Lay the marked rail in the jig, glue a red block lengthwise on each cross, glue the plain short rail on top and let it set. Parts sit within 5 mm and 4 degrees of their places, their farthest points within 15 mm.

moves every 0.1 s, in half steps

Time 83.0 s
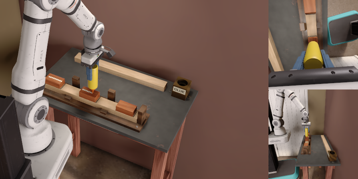C543 R476777565499600501459500409041e443651510

R540488483
R551478476
R566476469
R576482465
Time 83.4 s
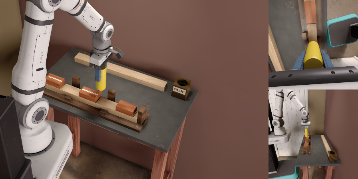C543 R486774560499600501459500409041e445651507

R586496462
R583508462
R572518467
R560522473
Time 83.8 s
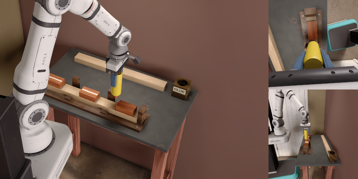C543 R502775553499600501459500409041e453652507

R547516478
R538506483
R534500485
R534500485
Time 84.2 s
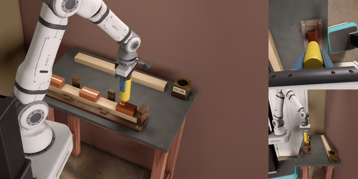C543 R510777549500600501459500409041e458654508

R534500485
R534498485
R532498484
R531496486
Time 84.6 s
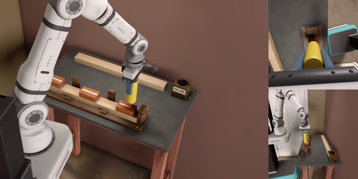C543 R517777546500600501459500409041e462655507

R523486490
R515474496
R518468509
R530472523
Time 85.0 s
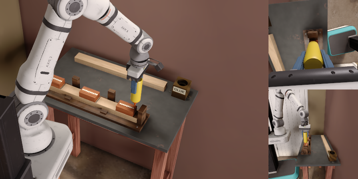C543 R521773545500600501459500409041e462655506

R552482541
R568486556
R580492567
R586494572
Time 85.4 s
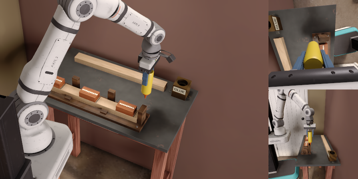C543 R534770556499600500459500409041e470660512

R588498573
R588500573
R588504573
R588504573
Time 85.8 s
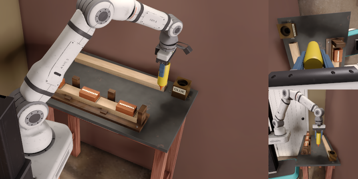C543 R551770570499600500459500409041e483672522

R588508573
R586510572
R580514567500500497500
R571514558
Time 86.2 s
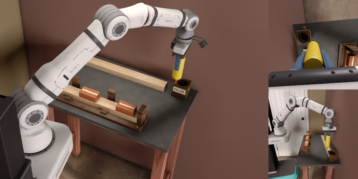C543 R568772585499600500459499409041e495691532

R550516543
R532516527
R515510514
hold
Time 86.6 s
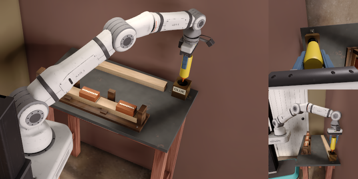C543 R576776591500600500459500409041e501704537

R500498500
hold
hold
R500514500
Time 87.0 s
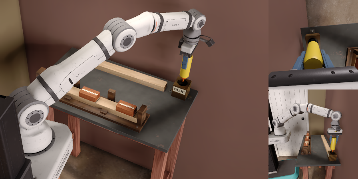C543 R576776591500600500459500409041e501704537

R500530500
R500546500
R500550500
R500552500
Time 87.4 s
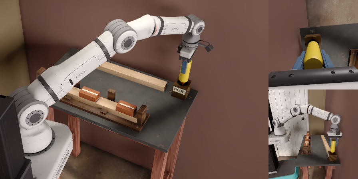C543 R576784591500600500459500409041e502707538

R500548500
R500538500
R500526500
R500512500
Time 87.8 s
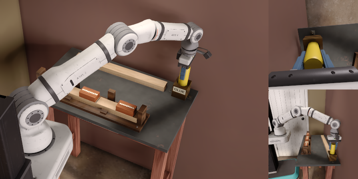C543 R576792591500600500459500409041e503710538

hold
hold
R500500500500500500515
hold
hold
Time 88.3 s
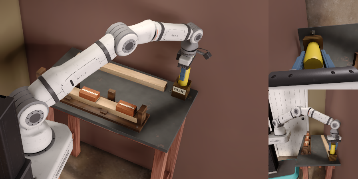C543 R576792591500600500459500409049e503710539

hold
R498498499
hold
R500498500
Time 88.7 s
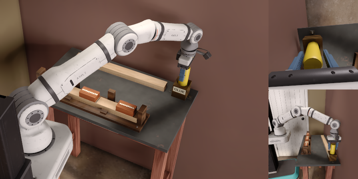C543 R576792591500600500459500409056e503709538

hold
hold
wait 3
R500482500
R500466500
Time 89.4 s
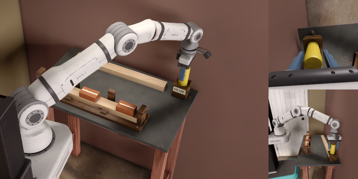C543 R576790592500600500459500409056e503709538

R500448500
R496448499
R485458506
R468476513499500502506
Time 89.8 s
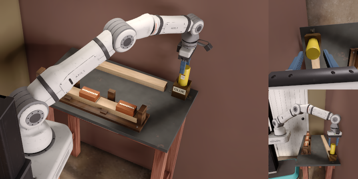C543 R574781592500600500459500409056e501705538

R444498525
R423512533
R406522539
R400526543
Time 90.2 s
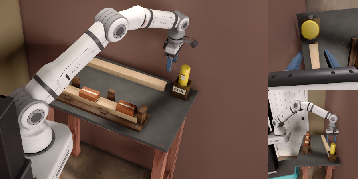C543 R558784599500600499459499409062e494697540

R399530545502498501500
R399532545
R399534542
R399534542
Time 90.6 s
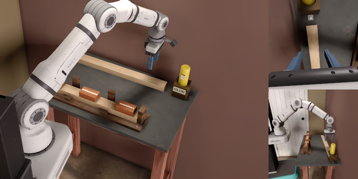C543 R538791608500600500460500408062e484691545

R399536542
R400538543500498500500
R402540541
R404542541
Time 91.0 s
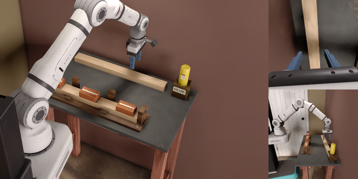C543 R518798616500600500461500408062e475689551

R411542539
R422542534
R445536524
R465528514
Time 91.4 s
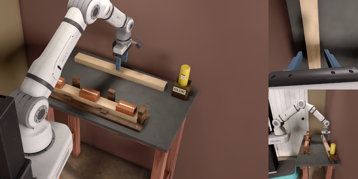C543 R504806622500600500461500408062e469691557

R484516505
hold
hold
hold
hold
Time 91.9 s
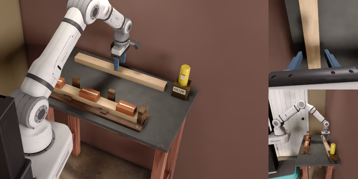C543 R503808622500600500461500408062e468692558

hold
hold
R500498500
hold
R500498500
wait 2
R500510500
R500524500
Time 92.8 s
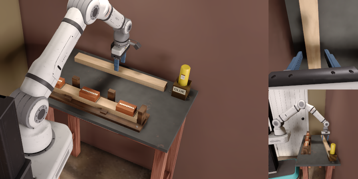C543 R503809622500600500461500408062e468692558

R500540500
R500544500
R500540500
R500528500501500498476
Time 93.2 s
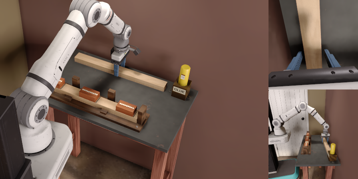C543 R503817623500600500461500408062e470697560

R500516500
hold
hold
hold
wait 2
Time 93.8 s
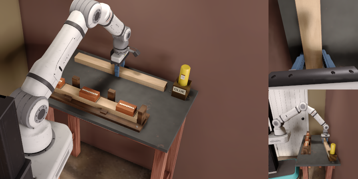C543 R503818622500600500461500408045e470698561

R501484498500500500490
R500468497
R494444491
R487428478
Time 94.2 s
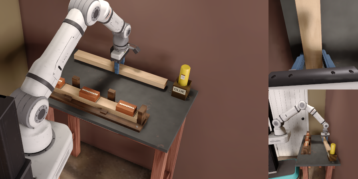C543 R502811621500600500461500408045e469694559

R475422456
R463430435
R455442419498502499500
R452452414
